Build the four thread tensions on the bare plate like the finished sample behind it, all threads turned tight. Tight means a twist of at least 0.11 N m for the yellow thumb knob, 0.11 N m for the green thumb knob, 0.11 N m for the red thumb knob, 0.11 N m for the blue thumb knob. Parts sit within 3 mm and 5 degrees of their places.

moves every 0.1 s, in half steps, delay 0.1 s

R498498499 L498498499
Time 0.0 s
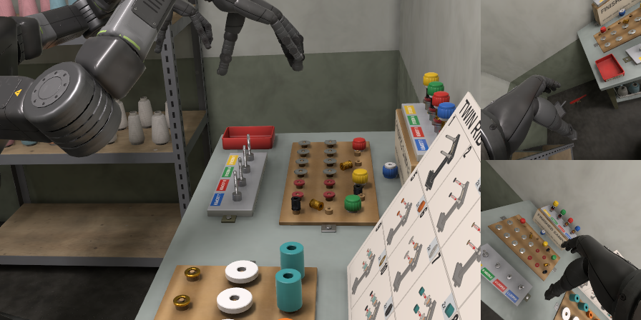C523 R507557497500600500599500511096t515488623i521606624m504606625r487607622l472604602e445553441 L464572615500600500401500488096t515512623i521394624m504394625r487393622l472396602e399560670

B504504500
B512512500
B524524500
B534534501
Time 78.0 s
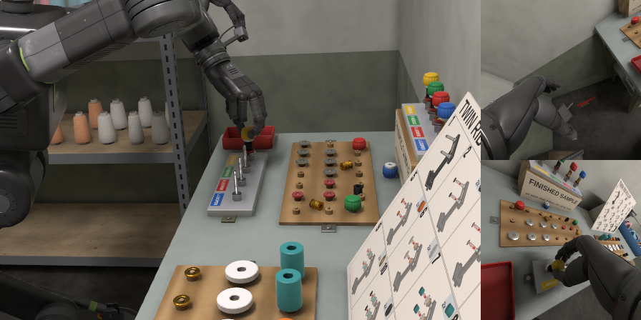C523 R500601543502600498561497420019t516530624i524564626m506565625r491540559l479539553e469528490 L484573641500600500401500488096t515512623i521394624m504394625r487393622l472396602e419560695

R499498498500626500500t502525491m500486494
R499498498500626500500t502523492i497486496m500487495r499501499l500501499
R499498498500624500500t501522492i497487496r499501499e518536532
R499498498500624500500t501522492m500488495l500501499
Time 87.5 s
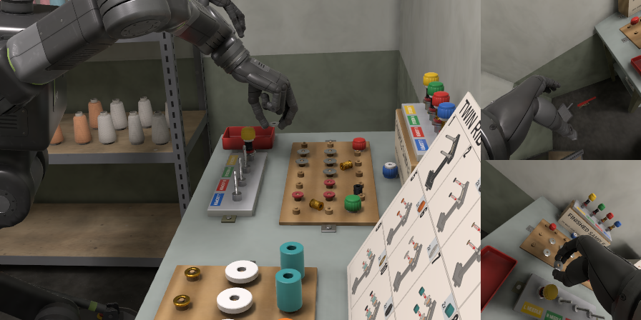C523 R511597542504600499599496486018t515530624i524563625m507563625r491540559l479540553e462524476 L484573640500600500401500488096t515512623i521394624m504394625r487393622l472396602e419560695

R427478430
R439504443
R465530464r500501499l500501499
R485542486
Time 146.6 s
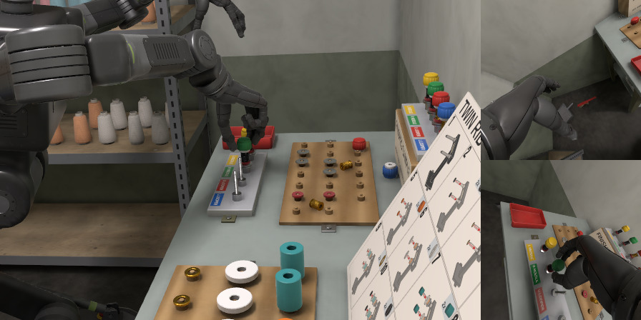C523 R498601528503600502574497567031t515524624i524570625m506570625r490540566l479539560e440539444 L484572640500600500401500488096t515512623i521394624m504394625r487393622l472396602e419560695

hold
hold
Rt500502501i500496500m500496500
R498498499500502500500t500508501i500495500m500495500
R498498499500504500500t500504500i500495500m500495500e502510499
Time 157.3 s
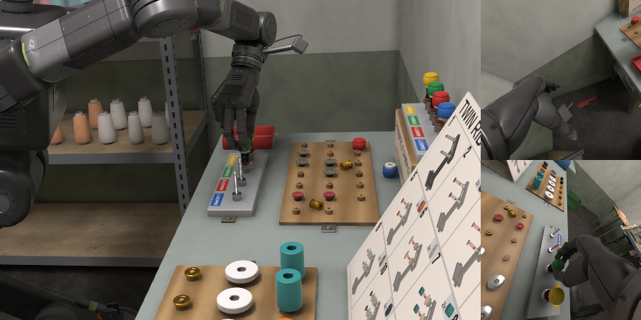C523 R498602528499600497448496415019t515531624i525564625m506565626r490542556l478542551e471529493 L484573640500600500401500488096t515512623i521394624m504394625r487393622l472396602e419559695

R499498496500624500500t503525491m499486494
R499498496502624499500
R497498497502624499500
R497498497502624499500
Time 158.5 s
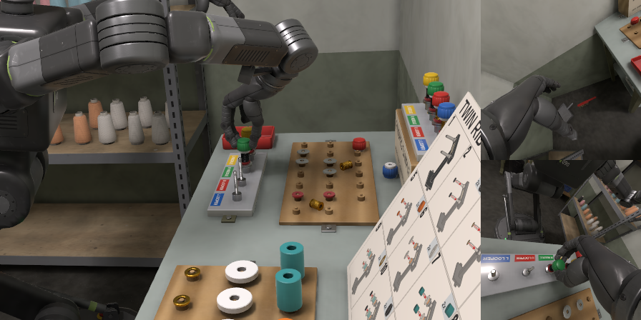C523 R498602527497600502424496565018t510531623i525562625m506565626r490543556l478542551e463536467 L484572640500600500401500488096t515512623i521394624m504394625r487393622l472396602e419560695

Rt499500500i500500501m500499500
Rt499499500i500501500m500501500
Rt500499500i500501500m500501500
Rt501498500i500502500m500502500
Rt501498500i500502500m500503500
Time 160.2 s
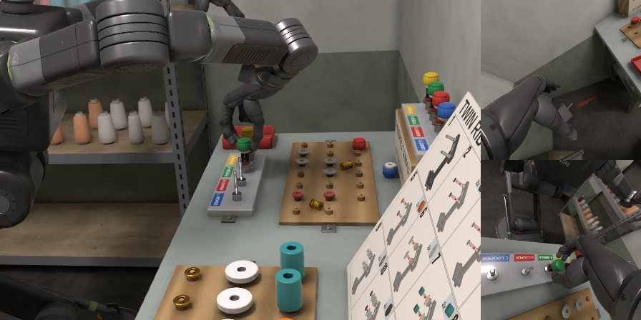C523 R498602528498600502424497565033t515523625i523571625m507571625r490541565l479540559e463536467 L484572640500600500401500488096t515512623i521394624m504394625r487393622l472396602e419560695

R507458504500474500500
R516454512500448500500
R526470519498418501500t500499500
R534492523498400501500
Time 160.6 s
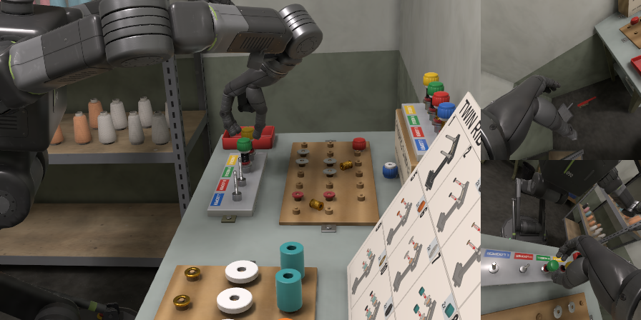C523 R500595528497600502415497552033t515523625i523571625m507571625r490540566l479539560e465534472 L484572640500600500401500488096t515512623i521394624m504394625r487393622l472396602e419560695

R534508525498388501500
R532510524500384500500e532506616
R529510521499384498500e517484610
R528512517499384498500e506476592
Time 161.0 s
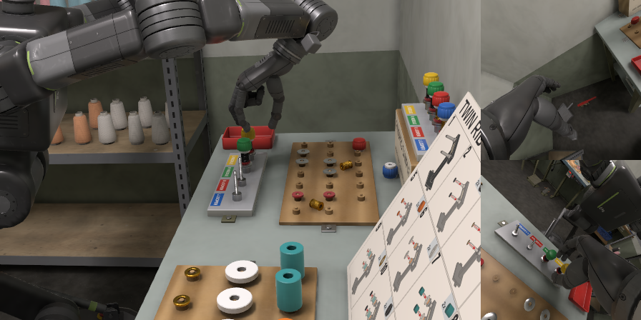C523 R506595533496600500401496484034t514522625i523571625m507571625r490540566l478539560e474537494 L484573640500600500401500488096t515512623i521394624m504394625r487393622l472396602e419560695

R525512516498384499500
R525514516498384499500
R525514516499384498500
R525514516500384500500
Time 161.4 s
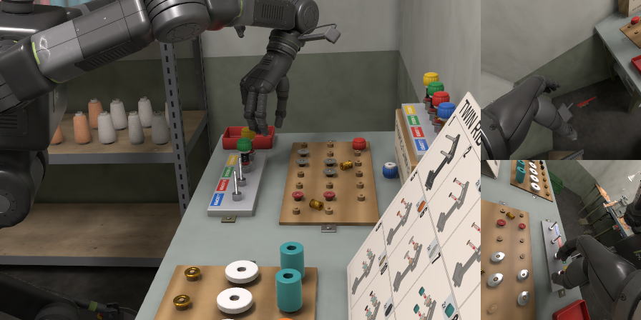C523 R512598537498600497439496420034t514522625i523571625m507571625r490540566l478539560e474533507 L484573641500600500401500488096t515512623i521394624m504394625r487393622l472396602e419560695

R525512514500386500500e488472489
R525512514500386500500e489474476
R525514514500386500500e487476462
R525516516500386500500e488484451
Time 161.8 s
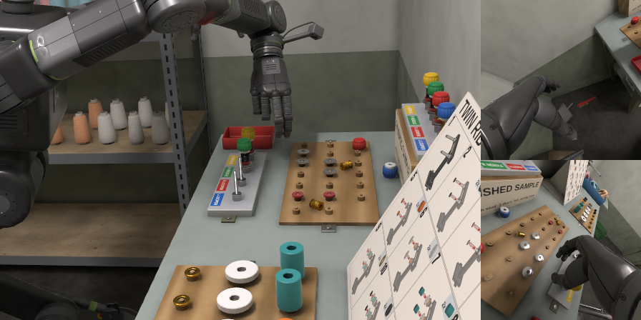C523 R517601540500600496512496401034t514522625i523571625m507571625r490540566l478539560e472528506 L484573641500600500401500488096t515512623i521394624m504394625r487393622l472396602e419560695

R528520517500386500500e486490439
R530520518502386499500
R530522518502392499500
R528526517502400499500
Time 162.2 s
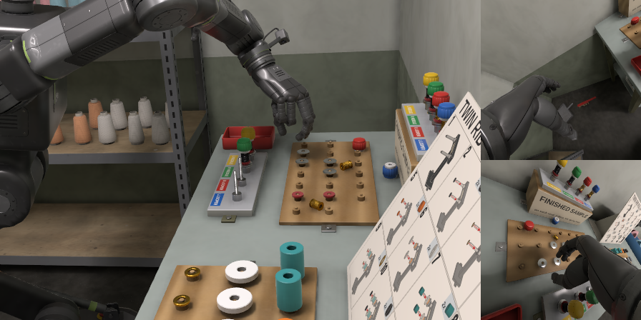C523 R523604544502600497577497437034t514522625i523571625m507571625r490540566l478539560e470526495 L484572640500600500401500488096t515512623i521394624m504394625r487393622l472396602e419559695

R520522511501428498500
R511516503501458498500
R504508501502482499500
hold
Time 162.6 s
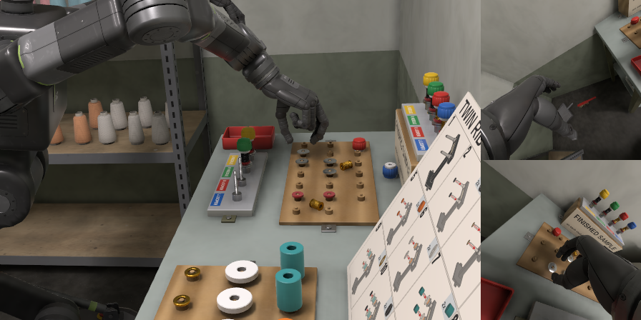C523 R527609546504600499598496483034t514522625i523571625m507571625r490540566l478539560e469530485 L484573640500600500401500488096t515512623i521394624m504394625r487393622l472396602e419560695

hold
hold
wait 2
R499498496
hold
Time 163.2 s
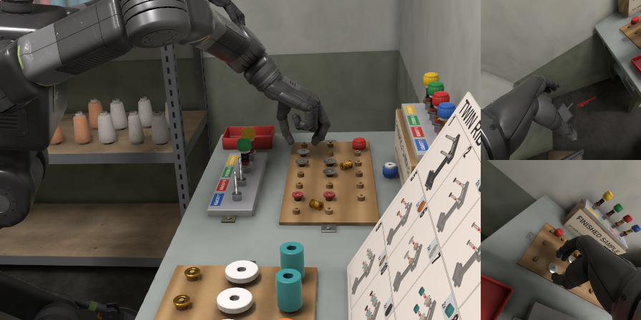C523 R528609547504600500599496486034t514522625i523571625m507571625r490540566l478539560e469530485 L484573640500600500401500488096t515512623i521394624m504394625r487393622l472396602e419560695

hold
hold
R498508499
R498518499
R498526499e510526499
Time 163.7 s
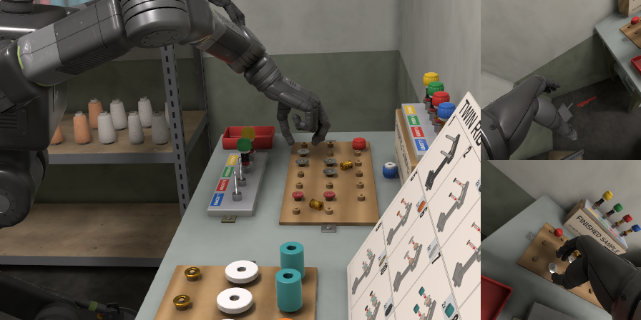C523 R528610546504600500599496485034t514522625i523571625m507571625r490540566l478539560e469530484 L484572640500600500401500488096t515512623i521394624m504394625r487393622l472396602e419559695

R499526498e509532495
R499520496e510530497
R499510498
hold
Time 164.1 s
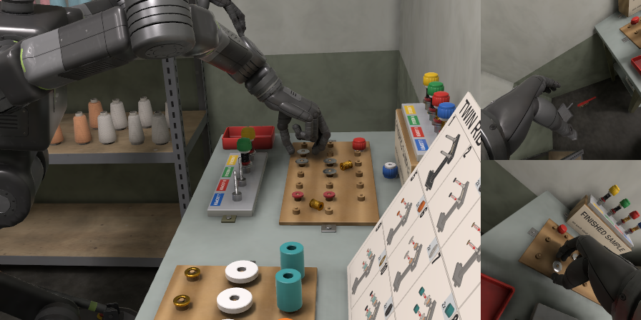C523 R528615546504600500599496486034t514522625i523571625m507571625r490540566l478539560e470535484 L484572640500600500401500488096t515512623i521394624m504394625r487393622l472396602e419559695

R499498498
Rt501501500
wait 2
Rt500506500i500495500m500495500
R498498499500502500500t500512500i500490500m500489500
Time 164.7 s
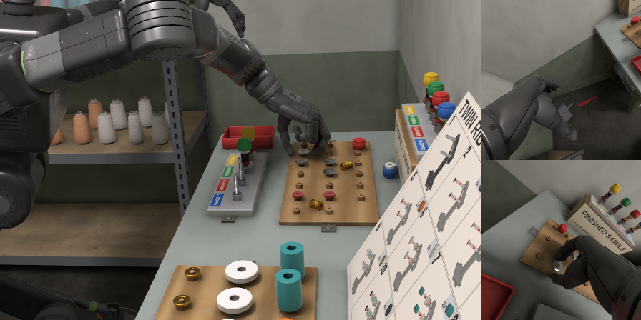C523 R528616546503600500599497486034t515522625i523571625m507571625r490540566l478539560e470536484 L484572640500600500401500488096t515512623i521394624m504394625r487393622l472396602e419560695

Rt501505499i500499500m500499500
R499500498t501512497i500497499m500497499r500500498l500501498
Rt502517495i499495498m499495497r500500497l501500497
R499496498t501515496i499492498m499492498l501501497
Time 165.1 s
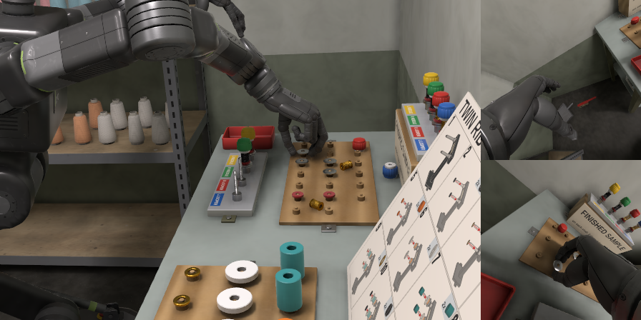C523 R527616546503600500599497485023t515528624i524567625m507566625r490540566l478539559e470536484 L484573640500600500401500488096t515512623i521394624m504394625r487393622l472396602e419560695

R499486498r500500497l501501497
R496474495499498498500t501511497i499494499m500497499r500500497
R482460482t501509498i500495499m500498499l500500498
R463450465r500500497l500500498
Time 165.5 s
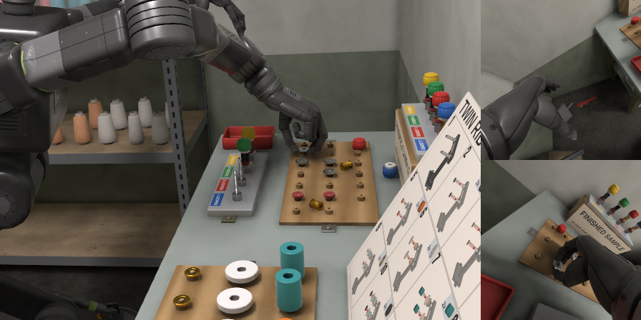C523 R528614546504600500599496485018t515531624i524565625m506563624r490540562l479540556e470535483 L484573640500600500401500488096t515512623i521394624m504394625r487393622l472396602e419560695

R444444443l500500498
R431442428r500501497l500501498
R425442420
R422444419t501511497i498493498m500497499r500501498l500501498e424478410
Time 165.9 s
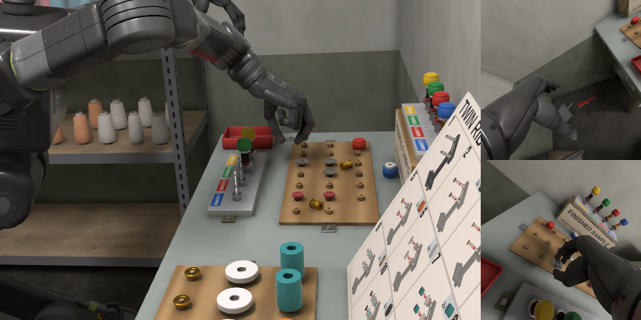C523 R519604537504600500599496486019t515531624i524566625m506564624r490540559l479540553e462529471 L484572640500600500401500488096t515512623i521394624m504394625r487393622l472396602e419560695

R420446417t501512497i498492498m500496499r500501498e417492410
R420454419t502513497e419522407
R426478426r499501499l500501499e427546415
R440502436r499501499e439548434
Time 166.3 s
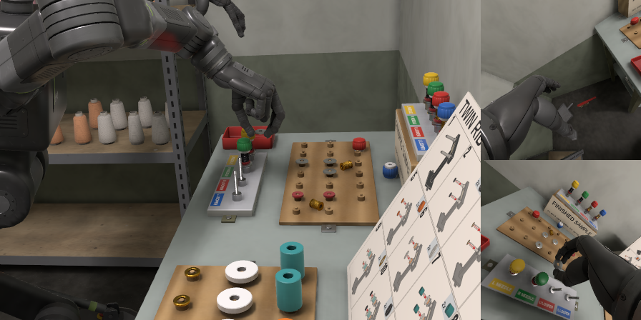C523 R503594521505600500599495486018t515531624i524566625m506563625r490542557l478541551e447529453 L484572640500600500401500488096t515512623i521394624m504394625r487393622l472396602e419560695

R462530461
R483542484t501510497i499492498
R498536499t501507498i499493498m501498499r500501500e510526497
R500520500e508522498
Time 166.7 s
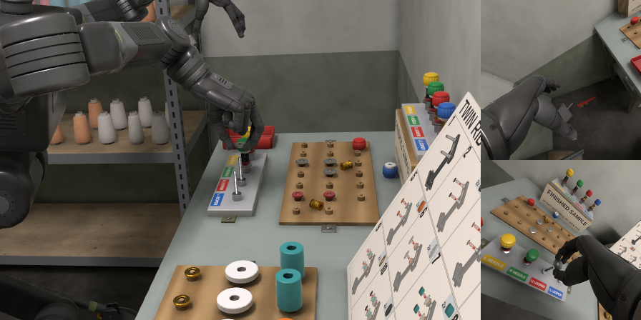C523 R495598513504600500599496486018t515532624i524566625m506564625r490542556l478542551e439536444 L484572640500600500401500488096t515512623i521394624m504394625r487393622l472396602e419560695

R499506498
R498500499t501509497
hold
hold
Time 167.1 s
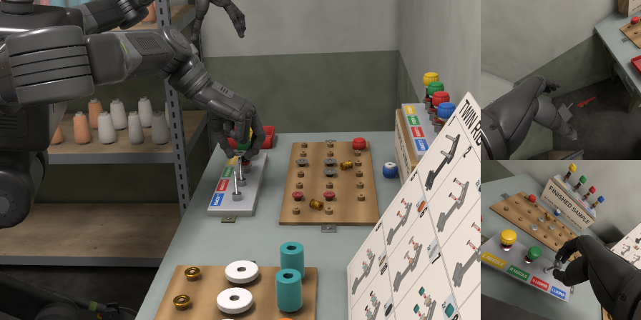C523 R496601513504600499599496486019t515531624i524565625m507564625r490543556l478542551e440539444 L484572640500600500401500488096t515512623i521394624m504394625r487393622l472396602e419560695

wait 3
R498498501
hold
R499498502
hold
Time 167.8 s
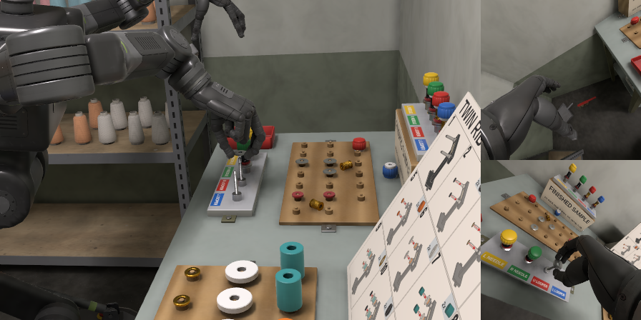C523 R496601513504600499599496486019t515531624i524565625m507564625r490543556l478542551e440539444 L484572640500600500401500488096t515512623i521394624m504394625r487393622l472396602e419560695

hold
hold
R496502499
R495506497t502509498
R495508497
